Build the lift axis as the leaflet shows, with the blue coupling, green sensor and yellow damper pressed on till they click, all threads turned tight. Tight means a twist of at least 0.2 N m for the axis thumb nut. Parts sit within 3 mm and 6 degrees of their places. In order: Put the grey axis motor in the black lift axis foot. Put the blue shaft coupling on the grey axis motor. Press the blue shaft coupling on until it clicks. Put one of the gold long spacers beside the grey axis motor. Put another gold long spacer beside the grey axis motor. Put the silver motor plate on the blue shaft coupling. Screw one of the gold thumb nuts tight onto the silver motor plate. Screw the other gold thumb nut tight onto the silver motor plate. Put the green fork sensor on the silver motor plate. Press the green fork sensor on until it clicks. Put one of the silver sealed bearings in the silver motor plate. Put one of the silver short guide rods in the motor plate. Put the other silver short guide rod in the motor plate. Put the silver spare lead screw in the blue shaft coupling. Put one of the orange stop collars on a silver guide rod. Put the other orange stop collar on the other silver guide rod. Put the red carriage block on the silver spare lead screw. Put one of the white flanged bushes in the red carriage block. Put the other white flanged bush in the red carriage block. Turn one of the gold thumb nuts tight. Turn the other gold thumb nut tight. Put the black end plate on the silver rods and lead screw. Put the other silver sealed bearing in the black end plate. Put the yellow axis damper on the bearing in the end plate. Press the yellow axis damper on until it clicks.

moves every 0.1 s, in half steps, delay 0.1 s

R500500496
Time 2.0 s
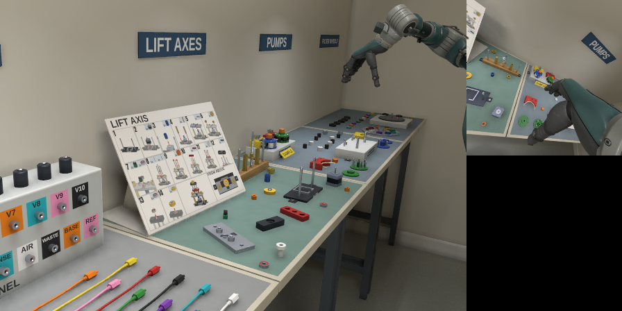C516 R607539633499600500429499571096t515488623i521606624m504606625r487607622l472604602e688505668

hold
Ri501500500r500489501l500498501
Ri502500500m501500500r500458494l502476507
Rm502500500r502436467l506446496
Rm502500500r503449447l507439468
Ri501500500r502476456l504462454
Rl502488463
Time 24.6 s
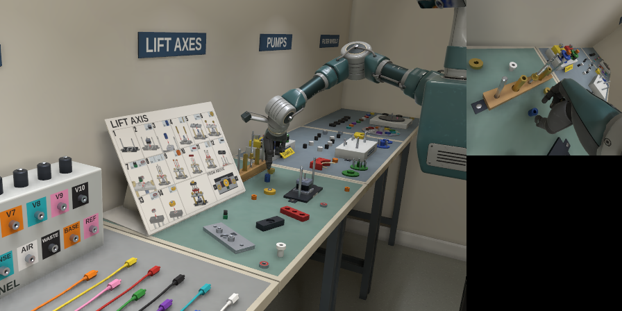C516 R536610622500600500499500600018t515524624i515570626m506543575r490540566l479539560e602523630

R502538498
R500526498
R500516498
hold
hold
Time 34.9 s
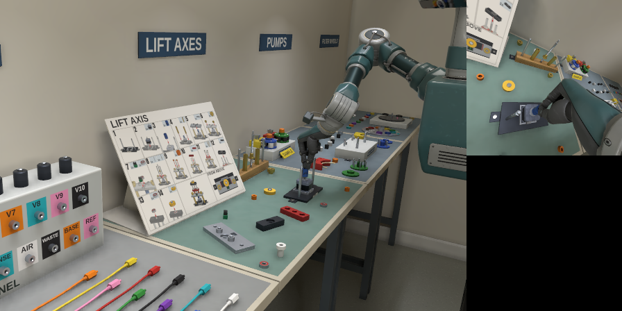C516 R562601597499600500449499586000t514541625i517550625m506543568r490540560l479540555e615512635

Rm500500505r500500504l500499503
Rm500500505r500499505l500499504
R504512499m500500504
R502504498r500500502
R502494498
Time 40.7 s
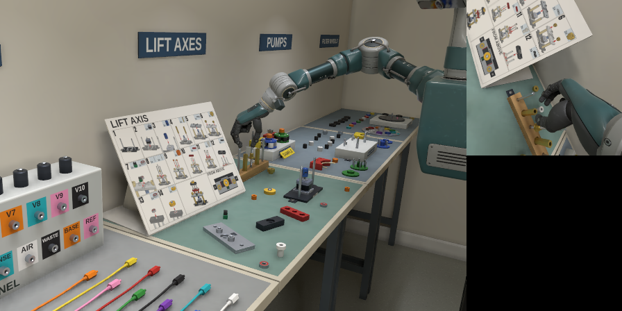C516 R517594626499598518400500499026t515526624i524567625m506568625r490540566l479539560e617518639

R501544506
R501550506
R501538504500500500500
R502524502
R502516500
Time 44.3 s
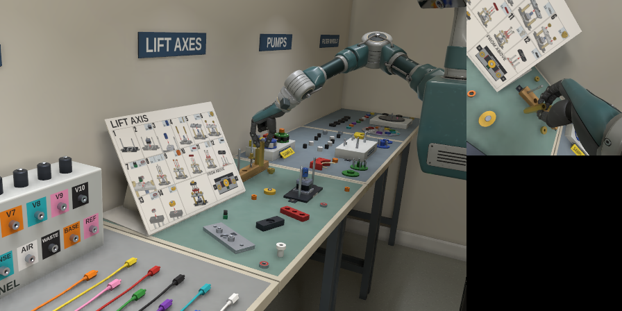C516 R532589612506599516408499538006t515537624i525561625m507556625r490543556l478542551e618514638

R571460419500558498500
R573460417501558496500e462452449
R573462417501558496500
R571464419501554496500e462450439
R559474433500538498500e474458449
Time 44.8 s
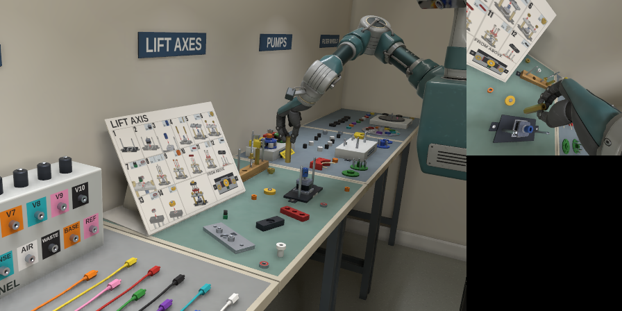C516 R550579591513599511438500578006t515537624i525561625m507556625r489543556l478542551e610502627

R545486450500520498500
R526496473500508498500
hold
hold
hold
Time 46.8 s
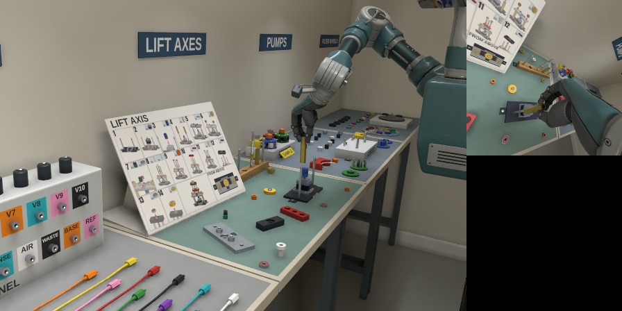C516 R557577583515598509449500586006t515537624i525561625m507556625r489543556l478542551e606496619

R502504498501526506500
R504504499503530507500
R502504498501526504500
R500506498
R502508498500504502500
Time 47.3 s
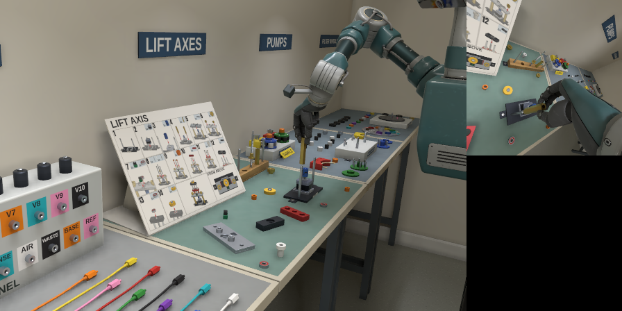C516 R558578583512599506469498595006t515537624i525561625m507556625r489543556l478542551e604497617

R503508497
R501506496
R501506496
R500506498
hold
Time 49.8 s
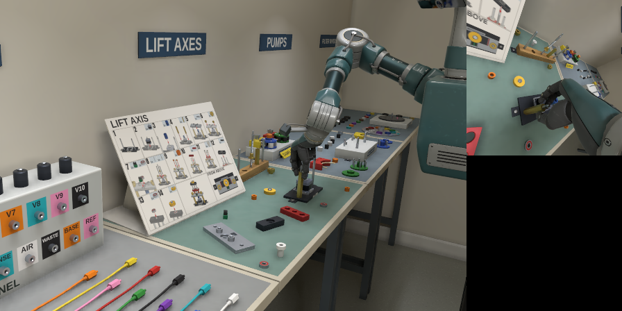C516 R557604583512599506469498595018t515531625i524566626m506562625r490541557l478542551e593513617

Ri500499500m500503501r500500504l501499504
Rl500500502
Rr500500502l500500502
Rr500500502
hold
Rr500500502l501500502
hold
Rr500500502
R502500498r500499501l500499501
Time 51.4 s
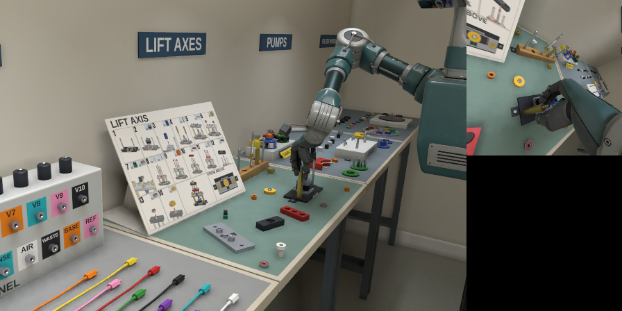C516 R558604583512599506469498595022t515528625i524565626m506566626r490540566l478539560e593513617

R501474496
R500468500t500498500i500502500m501501500
R491452523m501502500
R481438549t500498500
R471448578500498500500
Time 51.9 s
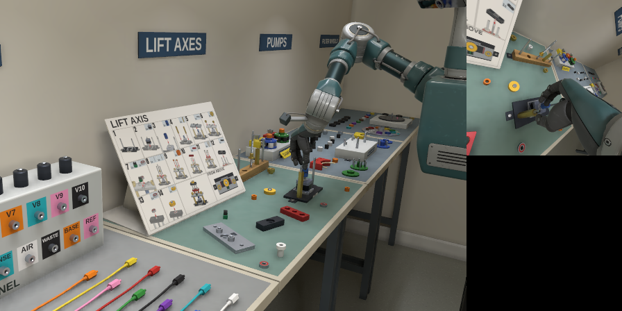C516 R556593588511599507469497595026t515526625i524567626m507567626r490540566l478539560e600507620

R465470595500496502500
R462490602497492503500
R460498602496488507500
R460502602496488507500e550516541
R458504601496488507500e543518536
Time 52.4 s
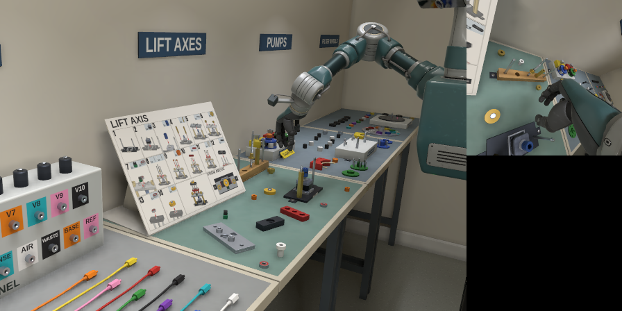C516 R547589612508600505463499593026t515526625i524567626m507568626r490540566l478539560e611508631

R452506600496486509500e535524530
R450512600496486509500
R450514598496488509500
R449514593496488507500e513550525
R457512579499490506500e506548520
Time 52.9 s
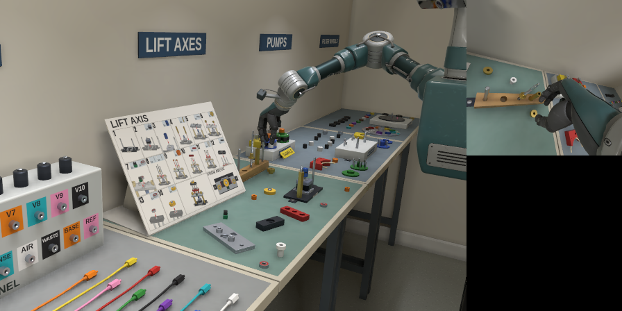C516 R534592638502600501453500588027t515526625i524567626m507568626r490540566l478539560e620514638

R469510557499494504500
R482504527
R492498507
hold
hold
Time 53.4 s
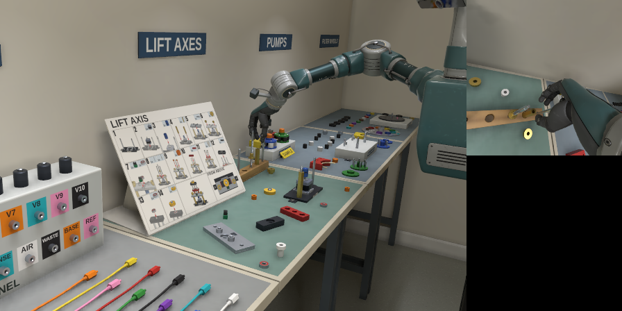C516 R528593649500600500450500586027t515526625i524567626m507568626r490540566l478539560e620520641

R501524494
R500546492
R500552492
R499538496500500502500
R501526496
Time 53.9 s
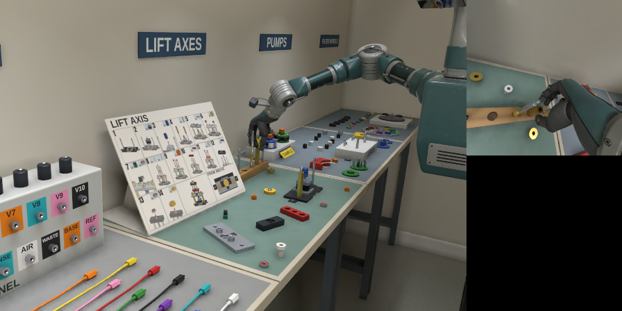C516 R528602648500600500450500586027t515526625i524567626m507568626r490540566l478539560e619523641

R503516497
hold
R500500498
Rt500504500i500496500m500496500
Rt500506500i500494500m500494500
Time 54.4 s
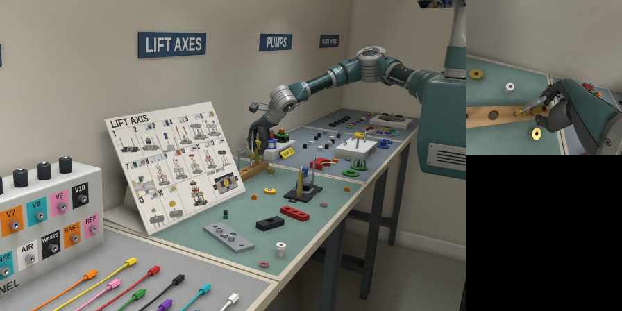C516 R528605648499600500450500586026t515526625i524567626m507568626r490540566l478539560e618526641

Rt500506500i500494500m500494500
Rt500506500i499494500m500494500
Rt500505500i499494500m500494500
Rt500505500i500494500m500494500
Rt500502499i500498499m499498499
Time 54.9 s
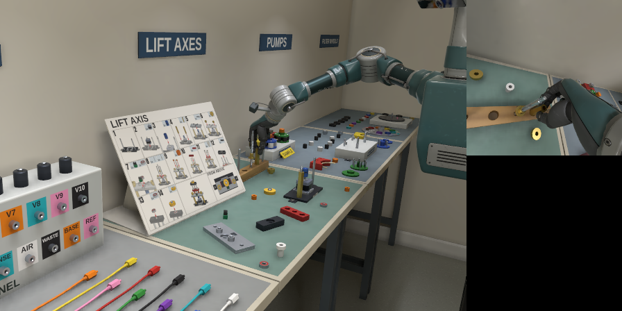C516 R528605648499600500450500586011t515533625i524559626m507559626r490540566l478539560e618526641

Rt501508497i499496498m499497498l501501499
Rt501515495i498494498m499495497r500500497l501500497
Rt502518494i498492497m500493497
Rt502516495r500500497l501500497
Ri498490497m500493497r500500497l501501497
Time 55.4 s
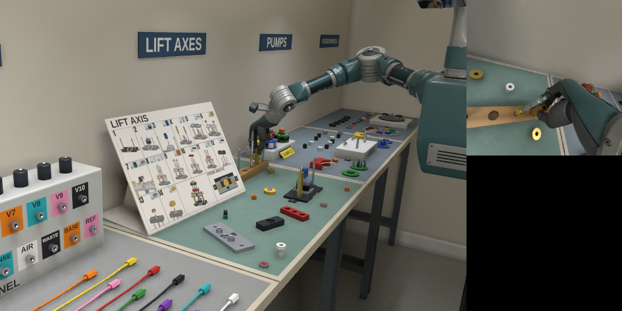C516 R528605648499600500450500586007t515536624i524558626m506558625r490540563l479539557e618526641

hold
Rt501515495r500500497l500500498
Rr500501497l500500498
R501496496
R501486496t501513496i499492497m500494497r500501498l500501498
R501474496t501512496i499493497r500501498
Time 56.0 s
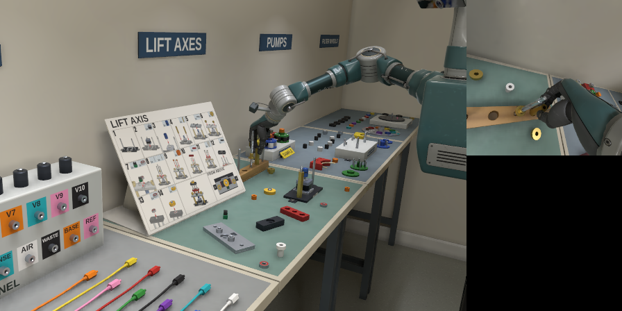C516 R528605648499600500450500586007t515536624i524558626m506558625r490541559l479540553e618526641

R502462498t501511496
R508458493500504500500m500495498r500501499l500501499
R531456470500522498500t501511497i498494498r500501499
R557456443500544498500l500501499
R573458428500554498500t501510497r500501499
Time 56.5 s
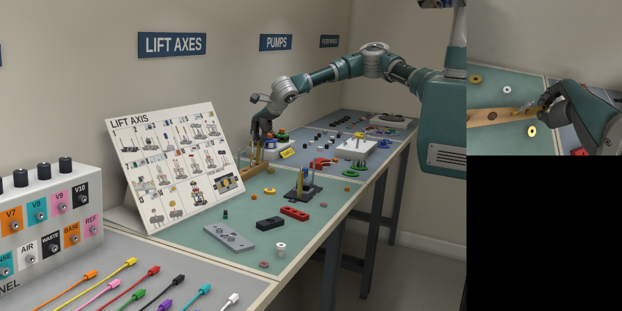C516 R531596646499600500455500589007t515535624i524557626m506558625r490542557l478541551e620521641

R578458425500558498500e497466487
R577458427500558498500e493464484
R577458427500558498500e491468484
R579460427500558498500e493474486
R579462427498560498500e493478486
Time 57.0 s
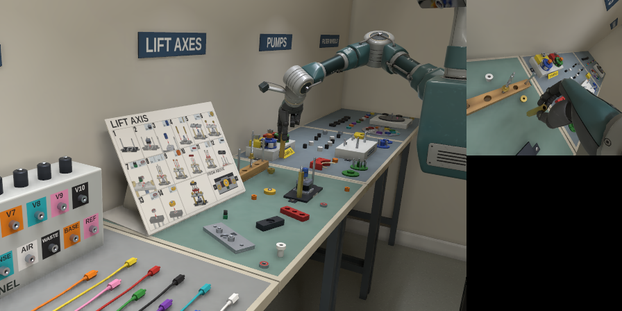C516 R551585627499600500508500600008t515535624i524558626m506558625r490543556l478542551e620511637

R579460427498560498500e494464480
R576464430499556496500e496452472
R564474440501538496500e500450473
R548486455500520498500e505460478
R526494475e505476487
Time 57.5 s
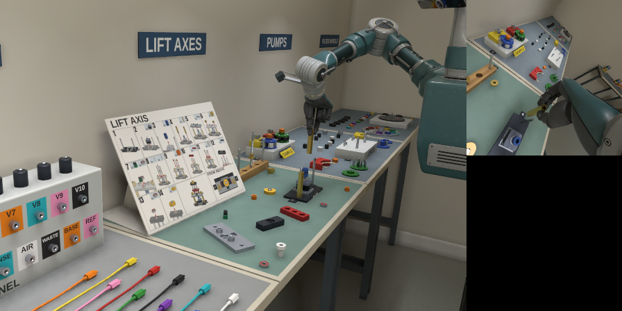C516 R568577611500600500547500588008t515535624i524558626m506558625r490543556l478542551e619502633

R510498490
Rm500496498
hold
hold
hold
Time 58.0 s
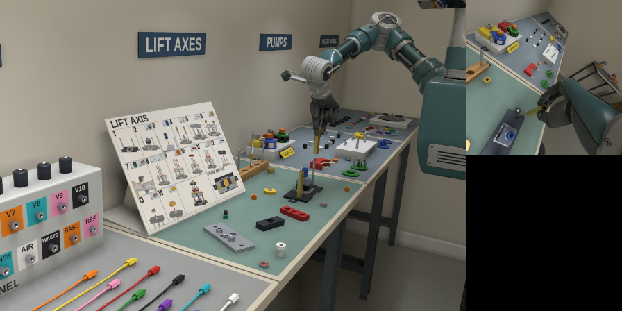C516 R572576609500600500550500587008t515535624i524558626m507558625r490543556l478542551e620499631

hold
R501500496
hold
hold
R501498496
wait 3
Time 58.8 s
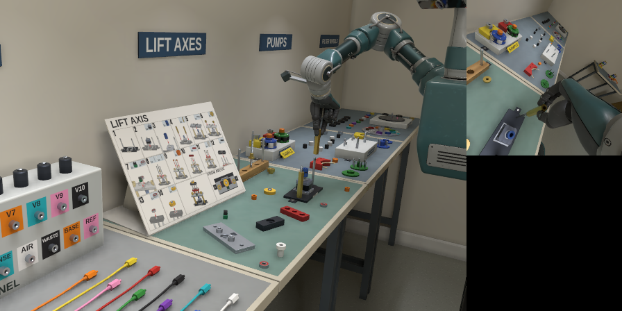C516 R572577608500600500550500587008t515535624i524558626m507558625r490543556l478542551e620499631

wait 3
R501500496500504500500
R499504496502508498500
R497508495505510497500
R497510495
R500510498
R502508498
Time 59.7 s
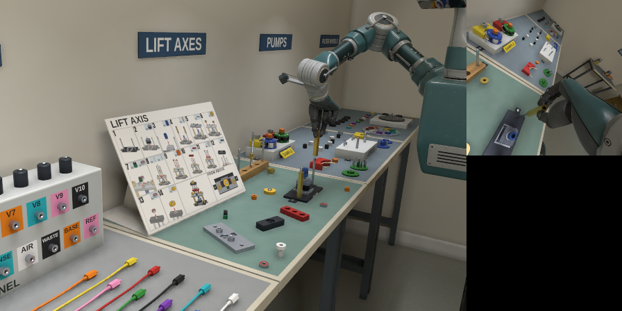C516 R571578608502600502554498584008t515535624i524558626m507558625r490543556l478542551e617500630

R502506498
R501506496
R501508496
hold
hold
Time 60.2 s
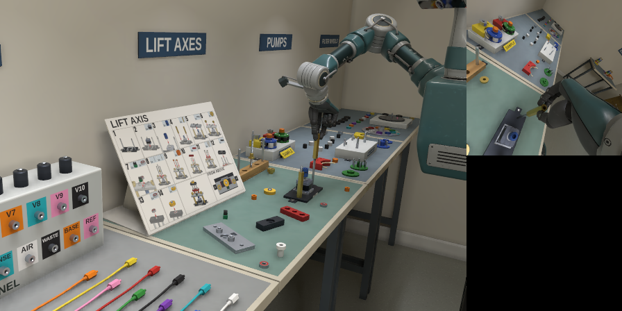C516 R571580608501600502554498584008t515535624i524558626m507558625r490543556l478542551e616501630

hold
R501526496
R501556496
R500572498
R500570498e475534503
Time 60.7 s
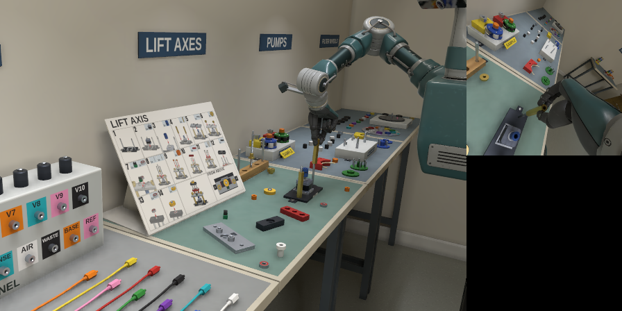C516 R571586608502600502554498584008t515535624i524558626m507558625r490543556l478542551e614504630

R500570498e473534500
R501566496e475534501
R501546496
R500524498t501507498i499494498m500497499
Rt500502499i500498499m500499499
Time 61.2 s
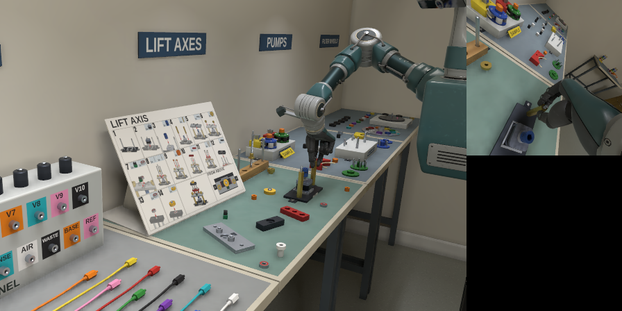C516 R571603608502600502554498584008t515535624i524558626m507558625r490543556l478542551e608512630

R503500497t500499500i500501500m500501500
Rt500499500i500502500
Rt500498500i499502500m500502500
Rt500498500i499502500m500503500
Rt500495500i499506500m500507500r500499501l500499501
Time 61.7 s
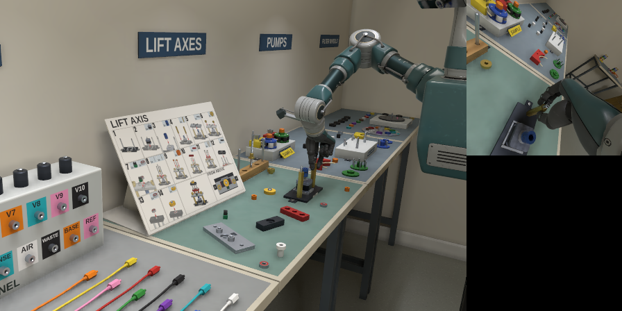C516 R571604608501600502554498584012t515533624i524560626m507559625r490543556l478542551e607513631

Ri500506500r500497503
Ri500504500r500498506l500499504
Rr500499504l501499503
Rr500500503l501499506
Rr500500502
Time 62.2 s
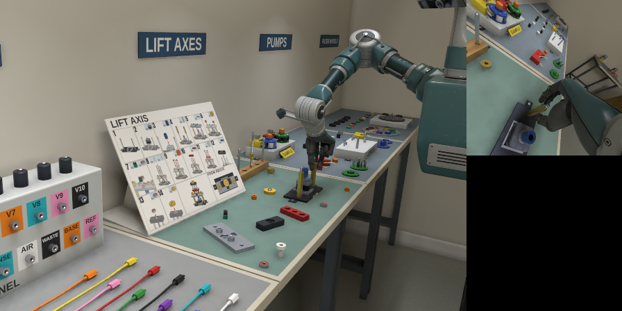C516 R571604608501600502554498584023t515528624i523566626m507566625r490540561l478540554e607513631

Rr500500502l500499504
Rr500500502l500500502
Rr500500502
R500498498r500500502
R500490498r500500502
R500480498
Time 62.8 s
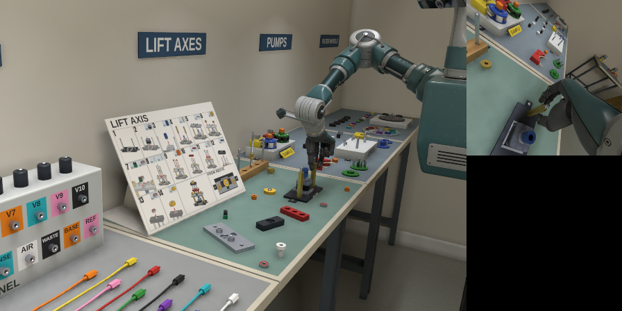C516 R571604608502600502554498584023t515528624i523566626m507566625r490540565l478539559e608513631

R500472498
R497466495500496500500t500497500i500502500m500502500
R487452477500474500500t500492500i500507500m500508500
R471442453500448500500t500487500i500513500m500513500
R458454430500434500500t501483500i500516500m500516500
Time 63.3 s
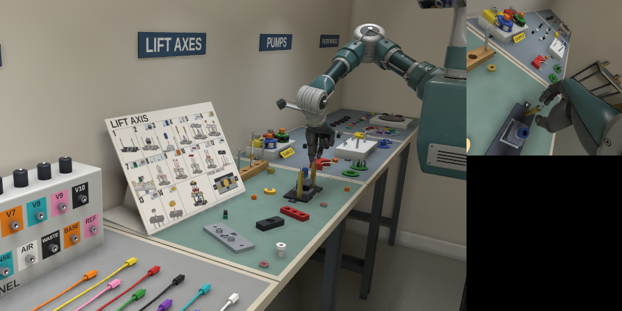C516 R569595606501600502544498590032t514523624i523570626m507571626r490540566l478539559e610509630

R446478417500432500500t501484500i500515500m500515500e462478457
R441500412500434500500e453488453
R441510412498434502500t500495500e453498453
R443516412498434502500
R445518413498434502500
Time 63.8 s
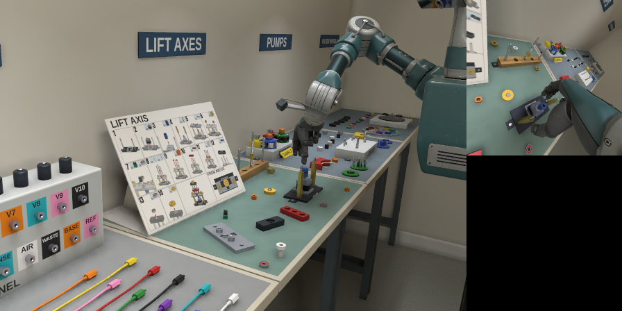C516 R555592585501600502486498599067t515505625i523588626m507588626r490540566l478539559e600504619

R443518412500434502500
R441520412500434502500
R441520412498434502500
R443520412498432500500
R443518414498434500500
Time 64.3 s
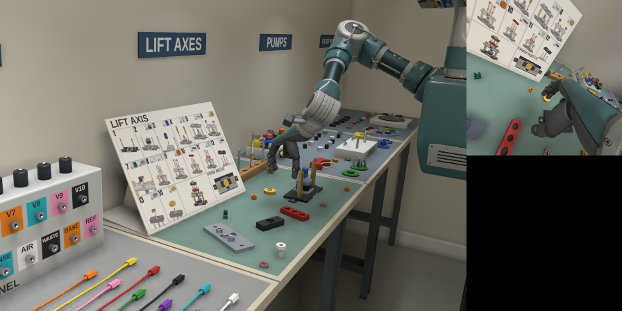C516 R540597563500600501433499574067t515505625i523588626m507588626r490540566l478539559e590507609

R441520412498434502500e474520470
R441520412498434502500
R441520414498432502500
R441518414498434502500e475546484
R441520414498434502500e473576494
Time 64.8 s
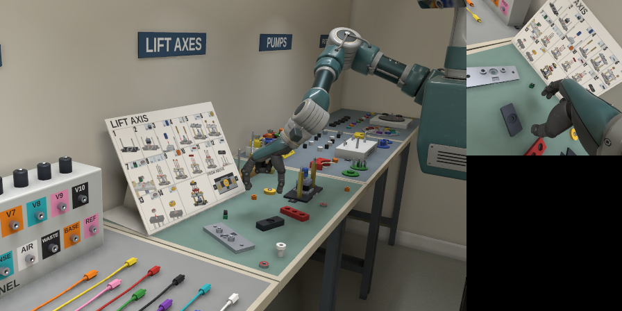C516 R525602540500600501403500523067t515505625i523588626m507588626r490540566l478539559e583513601

R441520414498434502500e473602500
R440520416498434502500e475610493
R440518416498434502500e476610477
R442520418498436502500
R453518431498446502500e483592455
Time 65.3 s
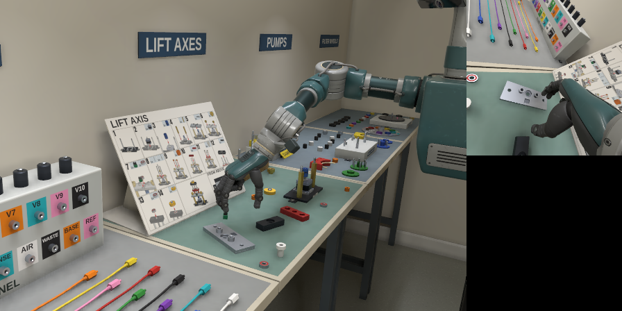C516 R509607518500600500407500464067t515505625i523588626m507588626r490540566l478539559e576536597

R466514450498462502500e491584463
R483510476498480500500
hold
hold
hold
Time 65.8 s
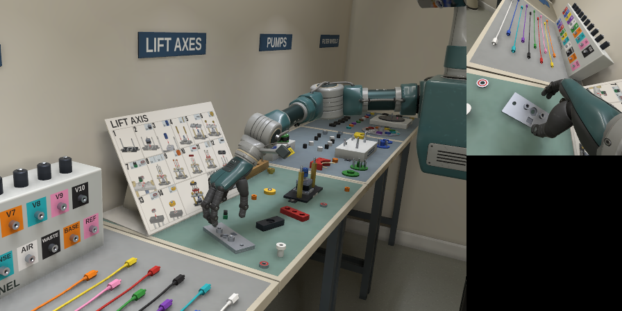C516 R503609509500600500418500443067t515505625i523588626m507588626r490540566l478539559e573550588

hold
hold
R503500503
R503502505
hold
hold
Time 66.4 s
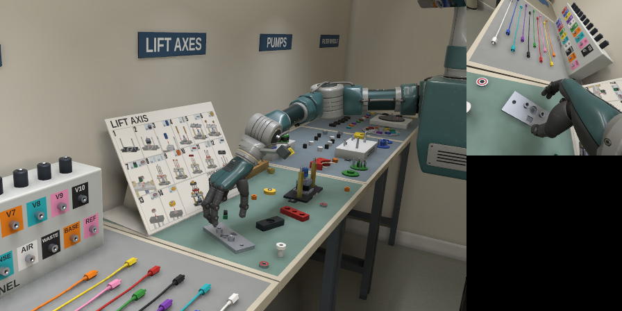C516 R503610510500600500417500444067t515505625i523588626m507588626r490540566l478539559e573550589

hold
R506524501e504536501
R509548504e508556502
R509554504e506548499
R504538501502498500500e507538495
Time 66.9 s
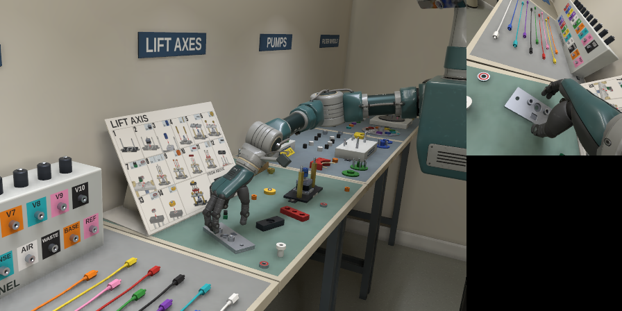C516 R504616511500600500417500444067t515505625i523588626m507588626r490540566l478539559e574556590

R502526498e506534493
R502516498500500500500e505530495
hold
R502502500
hold
